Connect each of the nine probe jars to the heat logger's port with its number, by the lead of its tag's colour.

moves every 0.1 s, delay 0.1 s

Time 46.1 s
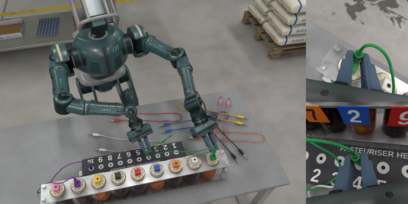C549 R492787417537571441415500447014e397736452 L562756402542561433415499447013e529723513

R500507500 L500509501
hold
hold
hold
R500509499501500501500 L500508500502500501500e497501497
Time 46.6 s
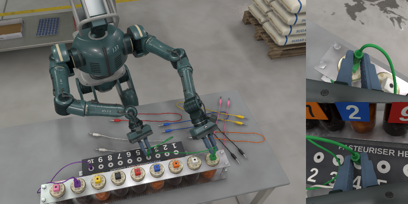C549 R492789418537571440415500447014e397737452 L562759402542561433415499447013e529724513

R500516499502500502500 L500516500503500502500e496505494
R500519499503500502500 L500520500503500502500e498507497
R500520499 L500520500
R500525499 L500525500
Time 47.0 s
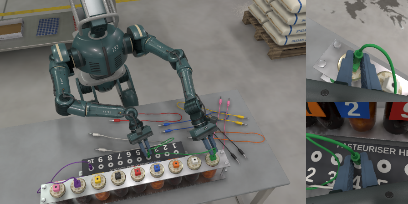C549 R492792417537572441415500447014e398739452 L562761402541561433415499447014e528725512

R500524499 L500527500
R500520500 L499519500
L499519500504500502500
hold
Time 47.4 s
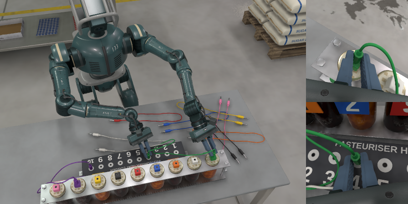C549 R492794417537571440415500447014e398741453 L562764402542561432415499447013e528727512

hold
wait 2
R500512499503500502500e501499500 L499512500503500502500
R500505499502500501500 L499505500502500501500
R500501500501500500500 L499501500
